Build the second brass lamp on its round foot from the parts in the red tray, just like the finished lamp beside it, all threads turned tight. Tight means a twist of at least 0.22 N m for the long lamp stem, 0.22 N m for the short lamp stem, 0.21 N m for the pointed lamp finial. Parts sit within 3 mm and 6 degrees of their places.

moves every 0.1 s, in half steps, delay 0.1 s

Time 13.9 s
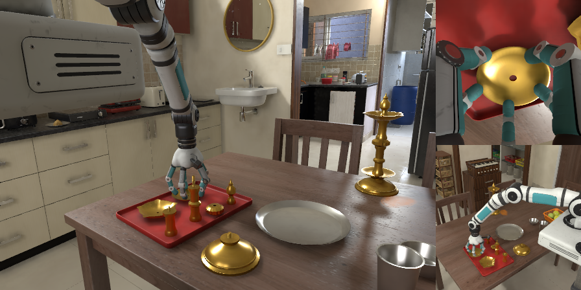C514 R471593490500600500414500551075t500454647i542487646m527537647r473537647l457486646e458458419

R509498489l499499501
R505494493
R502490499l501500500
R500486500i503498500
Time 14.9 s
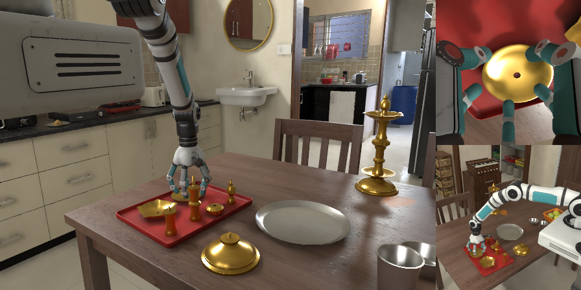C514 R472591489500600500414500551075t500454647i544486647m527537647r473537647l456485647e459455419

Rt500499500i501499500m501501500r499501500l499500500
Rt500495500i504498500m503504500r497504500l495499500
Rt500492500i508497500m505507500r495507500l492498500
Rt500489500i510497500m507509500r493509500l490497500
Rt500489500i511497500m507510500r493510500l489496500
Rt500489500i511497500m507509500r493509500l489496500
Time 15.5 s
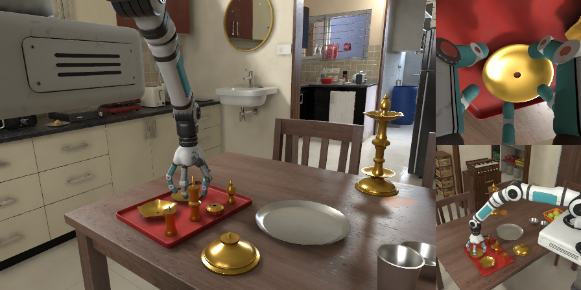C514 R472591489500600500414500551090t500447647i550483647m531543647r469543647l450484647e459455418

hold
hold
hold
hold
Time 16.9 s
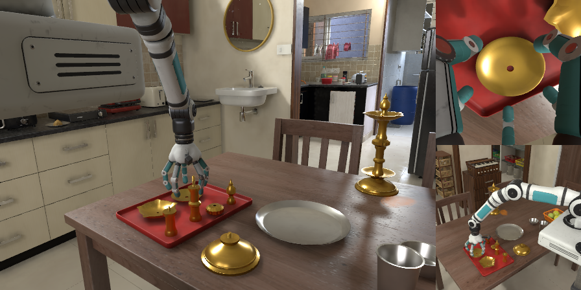C514 R469589489500600500426500567105t500439647i558481647m535549647r464549647l442481647e457453419

Rr500501500
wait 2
Rt500504500i497501500m498497500r502497500l503501500
R502500499t500507500i493502500m496494500r504494500l506502500
Rt500510500i490503500m494492500r506492500l509503500
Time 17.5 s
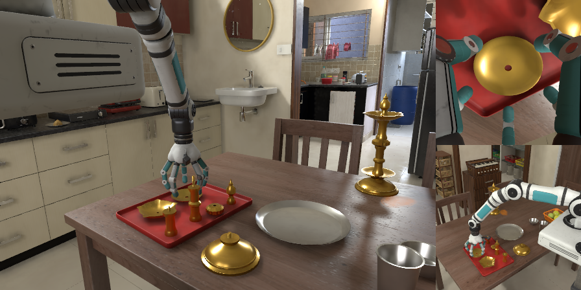C514 R468589489500600500427500569106t500439647i558481647m535549647r464549647l442481647e457453419

R500502497t500511500i489504500m494491500r507491500l511504500
Rt500501500i499501500m499499500r501499500l502501500
R500500497t500508499i489504498m493490498r507490498l511504498
R500500497t500502500i498500500m499499500r501499500l501501500
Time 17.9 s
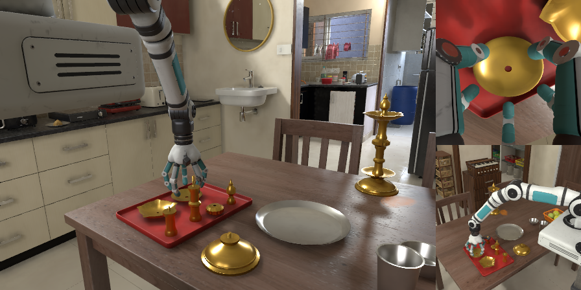C514 R468590489500600500427500569086t500449647i548484647m530542647r470541647l451484647e457453419

R500502497t500505500i496501500m498496500r502497500l505502500
R500502497t500509499i488504498m493490498r507490498l512504498
R500502497t500501500i499500500m500499500r500499500l501500500
R502506499l499499500
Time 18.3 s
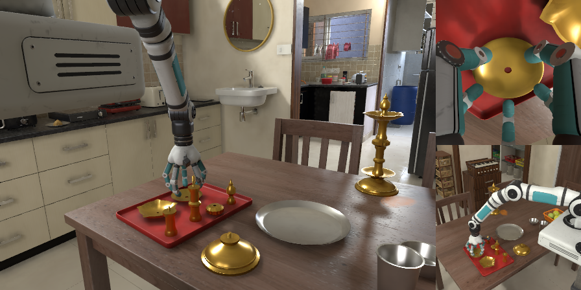C514 R468591489500600500427500569068t500457646i540487646m525534646r475534646l460487646e457454419

R502512499l495498501
R500512497
R502508496
R506500495
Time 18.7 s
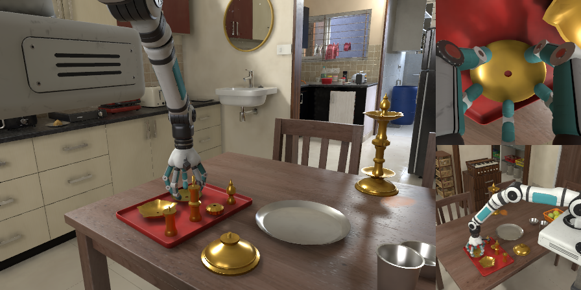C514 R468593489500600500427500569075t500454646i543486646m527537646r473537646l457486646e457457419

R510500494
R513500494
R513498494
R509496495500498500500
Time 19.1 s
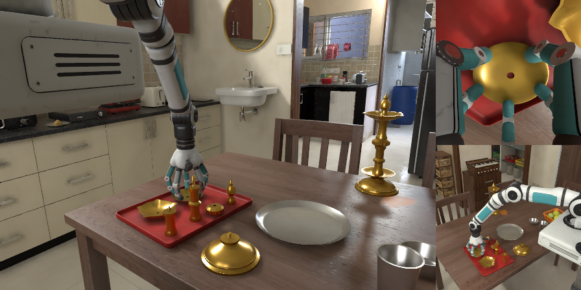C514 R470593489500600500427500569075t500455646i543486646m527537646r473537646l458487646e458457419

R503494497l498499500
R500488497500500500500l497499501
R499486498l499499500
R499490498
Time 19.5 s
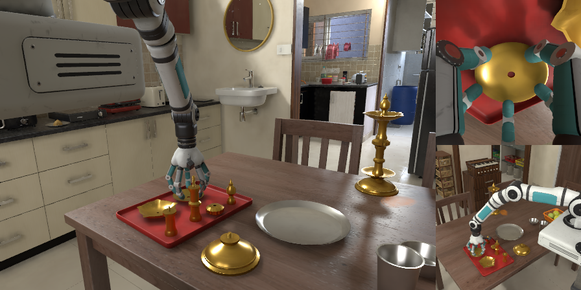C514 R471592488500600500427500568075t500454646i543486646m527537646r473537646l456486646e458456419

Rl501500500
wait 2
R500496497
Rt500498500i502500500m501502500r499502500l498500500
Rt500494500i506498500m503505500r497505500l495499500
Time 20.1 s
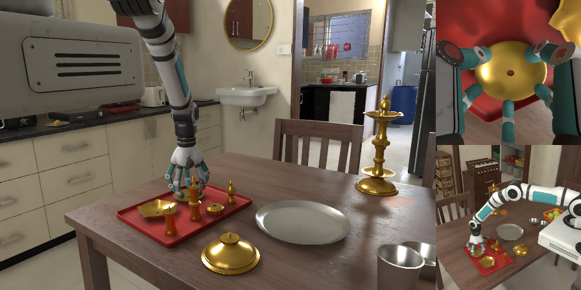C514 R470591488500600500427500568075t500454646i543486646m527537646r473537646l456486647e458455419

Rt500491500i509497500m505507500r495507500l491497500
Rt500489500i511497500m506509500r494509500l489497500
Rt500489500i511497500m507509500r493510500l489496500
Rt500490500i510497500m506509500r494509500l490497500
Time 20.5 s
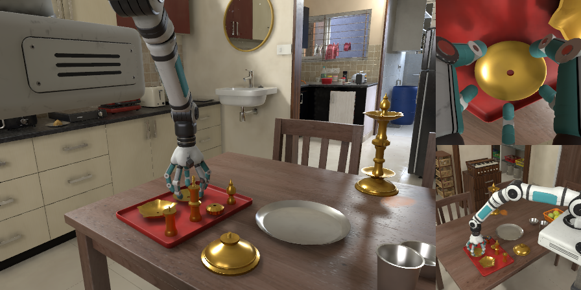C514 R470591488500600500427500568094t500444646i552483646m532544646r468544646l448483647e458455419

hold
hold
hold
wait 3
R497504500t500502500i498500500m499498500r501498500l502500500
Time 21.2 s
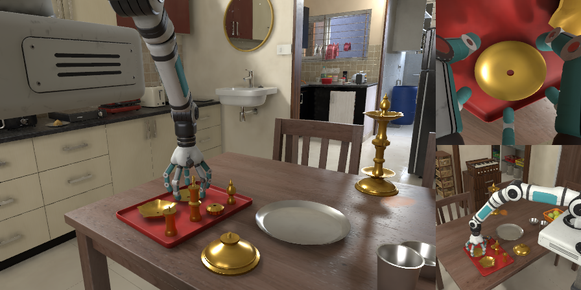C514 R470591488500600500427500568111t500436646i560481646m537552646r463551646l440481647e458455419

R496510501t500504500i495501500m498496500r503496500l504501500
R496516501t500502500i498500500m499499500r501498500l501500500
R499518498500498500500t500503500i496501500m498497500r502497500l503501500
R500512497t500499500i501500500m500501500r499501500l499500500
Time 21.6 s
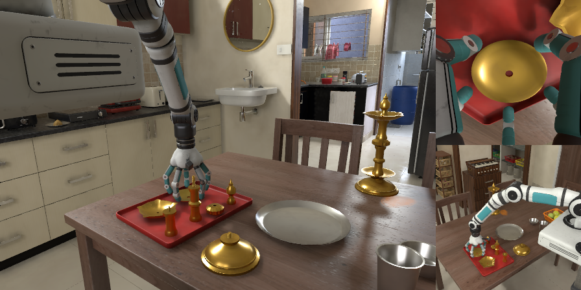C514 R470594489500600500427500568106t500439646i557481646m536549646r465549646l442481647e458458419

R500506497
R500502497t500499500m501501500l499500500
hold
hold
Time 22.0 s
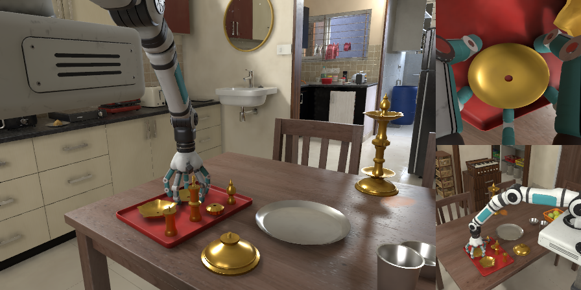C514 R470596489500600500426500568107t500438646i558481646m536550646r464550646l442481647e458460419

hold
hold
Rt500504500i497501500m498498500r502498500l503501500
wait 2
Rt500503500i498501500m499498500r501498500l503501500
Rt500503500i498501500m499498500r501498500
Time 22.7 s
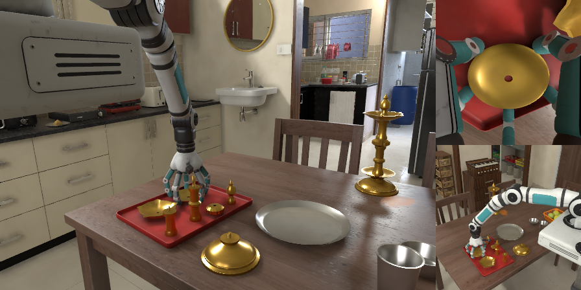C514 R470596489500600500426500568100t500443647i555482646m534548646r466548646l445482647e458460419

Rt500503500i498501500m499498500r501498500l503501500
Rt500504500i498501500m499498500r501498500
Ri498501500
Ri497500500m499498500r501498500l503501500
Rt500504500l503500500
hold
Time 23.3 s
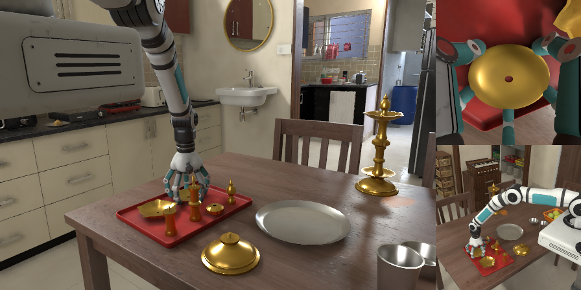C514 R470596489500600500426500568098t500444647i554482646m534547647r466547646l446483647e458460419

hold
R502492499
R500484497i498501500
R502468496
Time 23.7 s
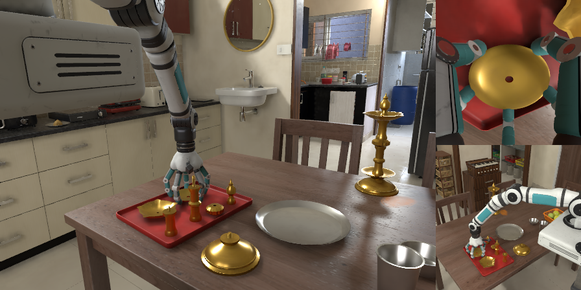C514 R470595489500600500426500568098t500445647i554482647m534547647r466547646l447482647e458460419

R503452495
R509434487500502500500
R517426474500504500500
R530422458500508500500
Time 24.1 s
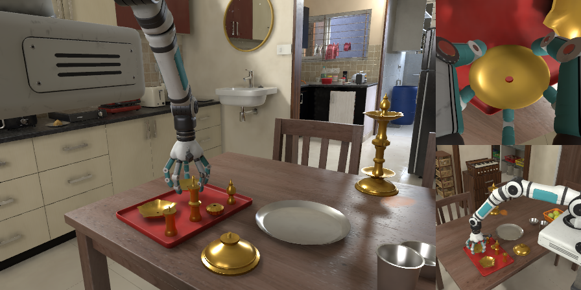C514 R470586488500600500427500568098t500445647i553483647m534547647r466547646l447482647e458449418

R539422445500510500500
R544424438498510501500
R543428436498510501500
R543436431500512500500
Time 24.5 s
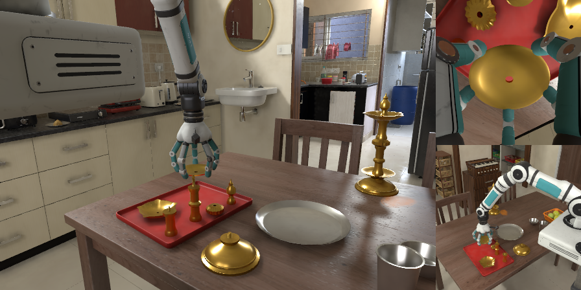C514 R479568476500600501432499573098t500445647i553483647m534547647r466547646l447482647e463429413

R547446423499514498500
R549468416497514500500
R549488410498516501500
R548502406498516501500
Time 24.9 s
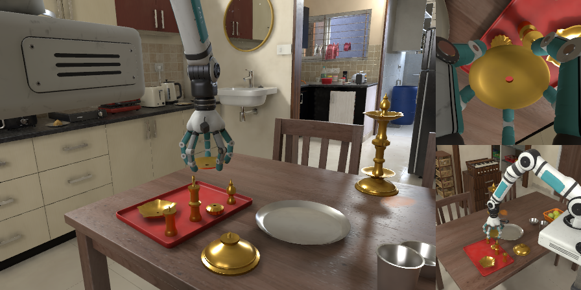C514 R489559459500600500440500580098t500445647i553483647m534547647r466547646l447482647e469413405

R545508405500516500500
R541516407499518498500
R538520406499518498500
R533524410500518500500
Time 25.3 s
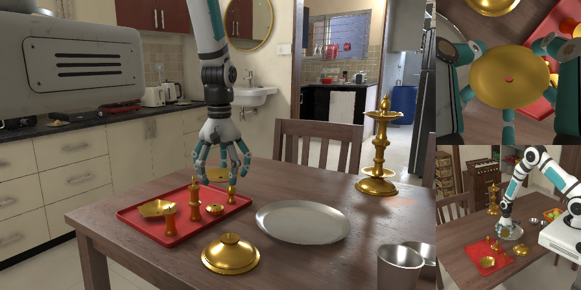C514 R499562438500600500451500587098t500445647i553483647m534547647r466547646l447482647e477408398

R530526419500516500500
R523528435499514498500
R515528453499510498500
R508522469500506500500
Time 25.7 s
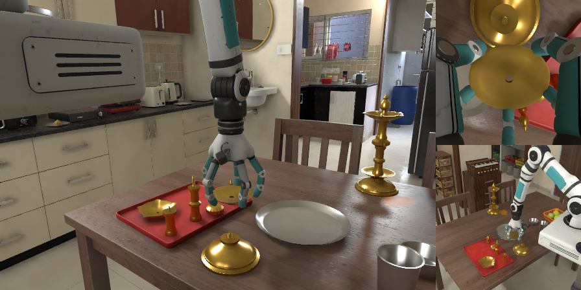C514 R505569422500600500462500592098t500445647i553483647m534547647r466547646l447482647e485409394

R504514483
R501506492
hold
hold
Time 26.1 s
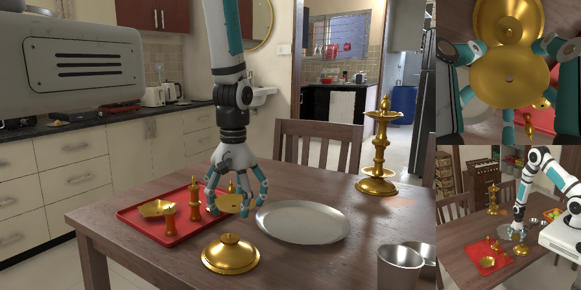C514 R506572419500600500463500593098t500445647i553483647m534547647r466547646l447482647e488412394

hold
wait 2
R500498500
hold
hold
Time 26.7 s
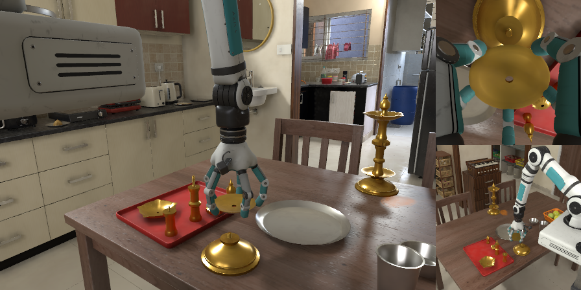C514 R506572420500600500463500593098t500445647i553483647m534547647r466547646l447482647e488412394

hold
R498498491
R496502483
R495506473
R494508466
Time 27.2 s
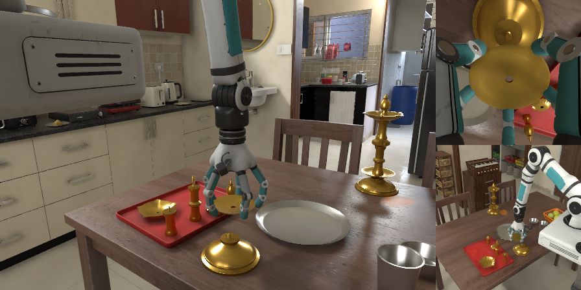C514 R505572419500600500463500593098t500445647i553483647m534547647r466547646l447482647e488412394

R492512460
R490516458
R492520467
R494520478
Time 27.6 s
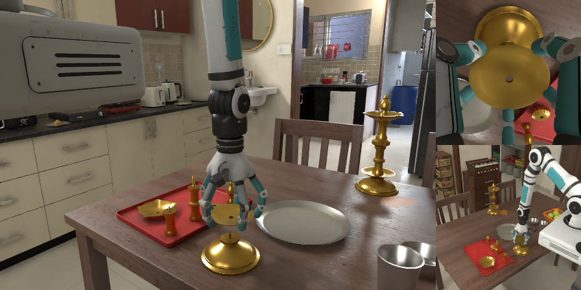C514 R503575410500600500463500593098t500445647i553483647m534547647r466547646l447482647e490413393

R497514487
R500510494
R500508497
R499506498
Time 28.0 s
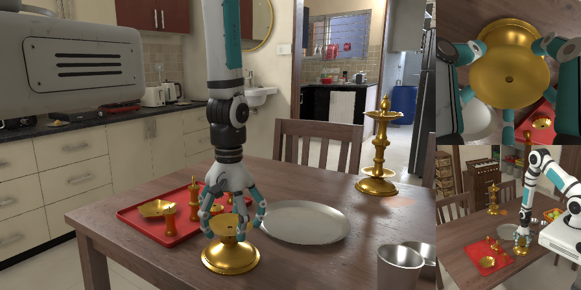C514 R503579407500600500463500593098t500445647i553483647m534547647r466547646l447482647e492416393

R500504500
R500502500
R500502497
R500504497
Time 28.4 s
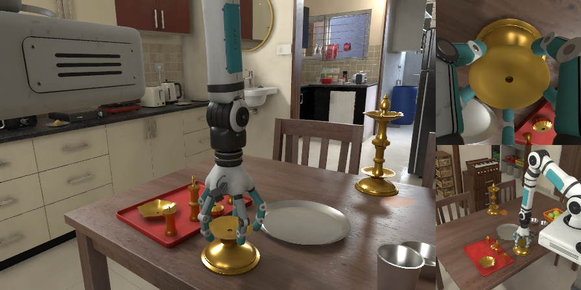C514 R503581407500600500463500593098t500445647i553483647m534547647r466547646l447482647e492418394

R500506497
R499506498
R499504498
R499504498
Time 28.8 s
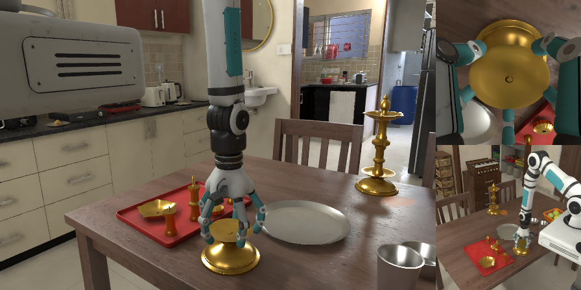C514 R503583407500600500463500593098t500445647i553483647m534547647r466547646l447482647e493419395

R500506497
R500506497
hold
hold
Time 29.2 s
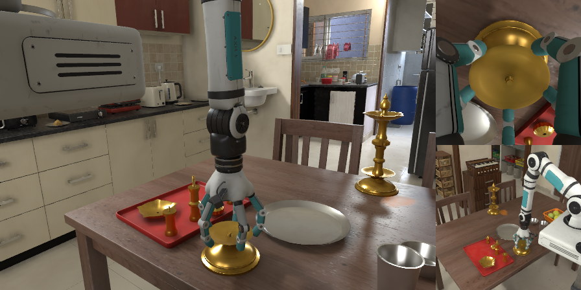C514 R503584407500600500463500593098t500445647i553483647m534547647r466547646l447482647e493421395

hold
R500498500500502500500t500501500i499500500m499499500r501499500l501500500
Rt500499500i499500500m500499500r500499500l501500500
R500498497500502500500i501500500m500501500r500501500l499500500
R500498497500502500500t500499500m501501500r499501500
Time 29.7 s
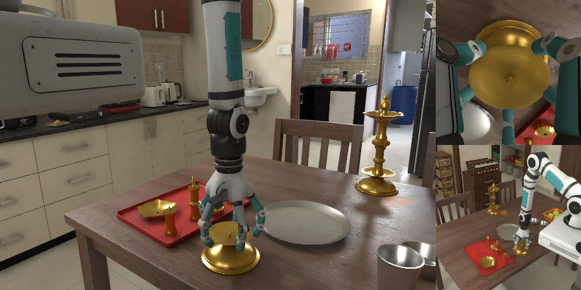C514 R503585407500600500464500593098t500445647i553482647m534547647r466547646l447482647e493421395

R500498497500502500500t500499500i502500500l498499500
Rt500498500i502499500m501502500r499502500l498499500
Rt500495500i505498500m503504500r497504500l495498500
Rt500492500i506498500m504505500r496505500l494498500
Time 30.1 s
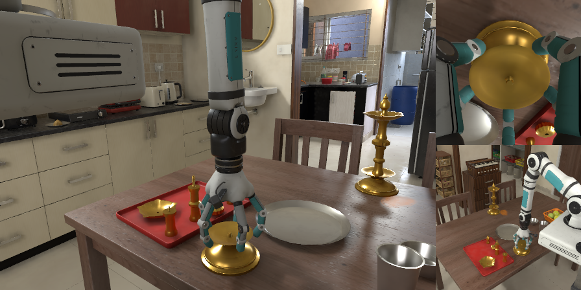C514 R503584407500600500465500594101t500444647i555482647m535548647r465548646l445482647e493421395

Rm503504500r497504500
Rm501501500r499501500
R499492498500498500500
R499484498
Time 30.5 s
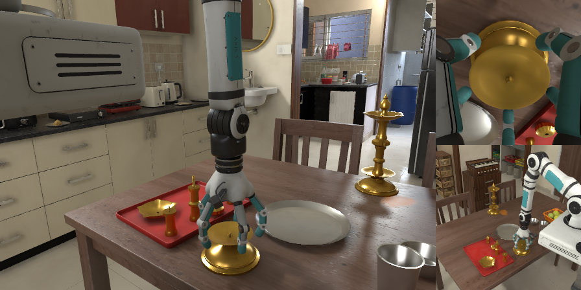C514 R503584407500600500465500594113t500436647i560480647m538553647r462553647l440480647e493421395

R499474498
R500470497500502500500
R502480499
hold
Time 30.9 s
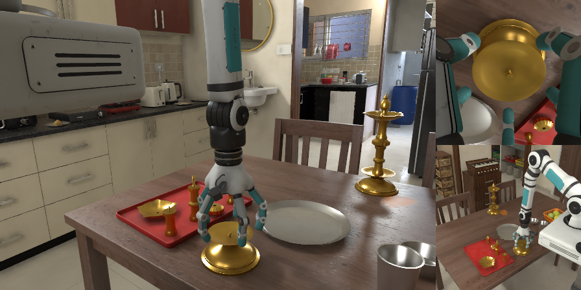C514 R503580407500600500465500594113t500436647i561480647m538552647r462552647l439480647e492417394

hold
hold
R502486506500498500500t500502500i498501500m499499500r501499500l501501500
R506472519503494497500t500505500i495502500m497496500r503496500l504502500
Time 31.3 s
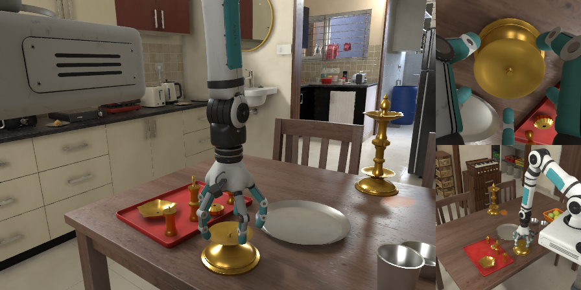C514 R503579407500600500465500594113t500436647i561480647m538552647r462552647l439480647e492416393

R510468536509490492500t500509500i492503500m495493500r505493500l508503500
R515470551518486487500t500510500i490503500m494491500r507491500l510503500
R516474558527484479500t500510500i489503500m493491500r507490500l511503500
R513476560536482471500t500510500i489504500m493490500r507490500l511503500
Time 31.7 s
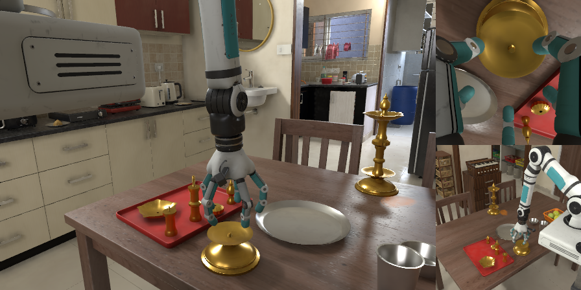C514 R505573415505600507458496591098t500444647i554483647m534547647r466547647l446483647e488411393

R510478560542480466500t500510500i489504500m493490500r507490500l511504500
R506478559545480464500t500511500i489504500m493490500r507490500l512504500
R500476561545480464500t500511500i488504500m493490500r507490500l512504500
R494470569541476465500t500512500i488503500m493490500r507490500l512504500
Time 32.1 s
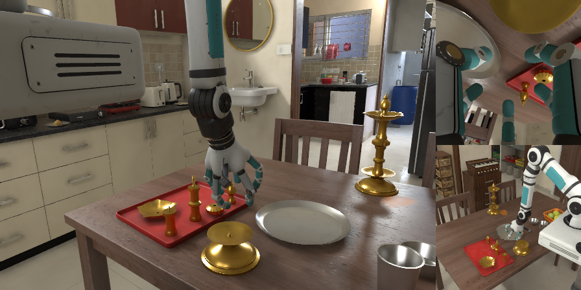C514 R508568430525589537443482580072t500456647i541487647m526535647r474535647l458486647e485411395

R481460585525468471500t500504499i496501499m497496499r503497499l505502499
R465452591504462478500t500513496i484505494m490487494r510487494l516505494
R447450580488458484500t500503500i498501500m499499500r501499500l502501500
R435456556475458490500t500502499i497501499m498497499r502497499l504501499
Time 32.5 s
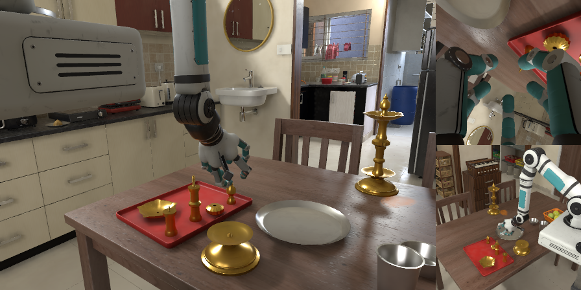C514 R504560449531575559423484561050t500467646i531490645m519526645r481526645l470490646e478412399

R442472531464466502500t500509496i487504495m492489495r508489495l514504494
R457486511454474511500t500499501i502499501m501502501r499502501l498499501
R467494502446480515500t500506499i493502498m495494498r504494498l507502498
R468498496443482517500t500494503i509497504m505507504r495507504l490497504
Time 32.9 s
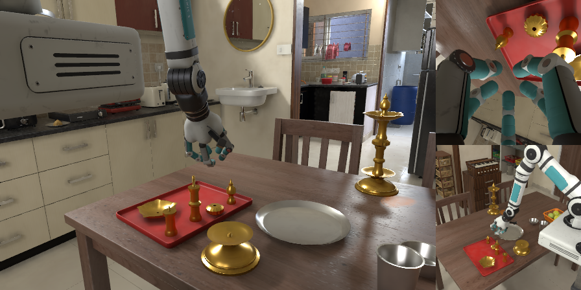C514 R491554457517588544409497541030t500475643i520493642m513518642r487518642l480493642e468403397

R464500492448482516500
R464506489456482514500
R467516486468484509500
R470528484480486507500
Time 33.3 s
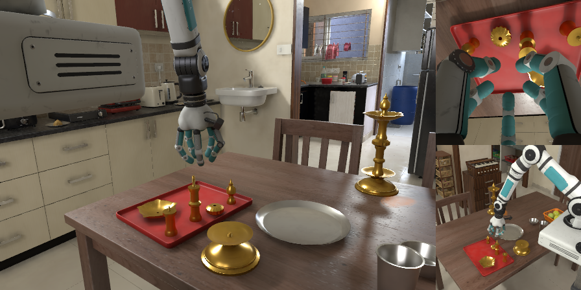C514 R483555455503599510404500528043t500470646i528491646m517524646r483524646l472491646e465404400

R481528487490492504500
R492520491496496501500
R498510494
hold
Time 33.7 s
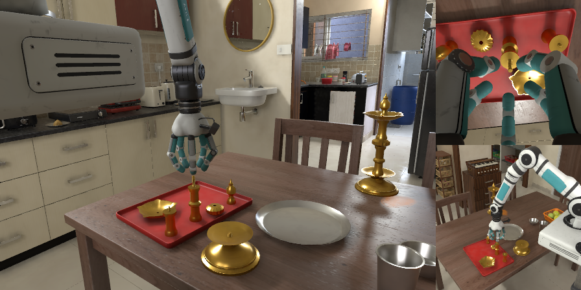C514 R478560453500600500402500521045t500469646i529490646m518525646r482525646l471490646e464409404

hold
hold
R503508497
R503520495
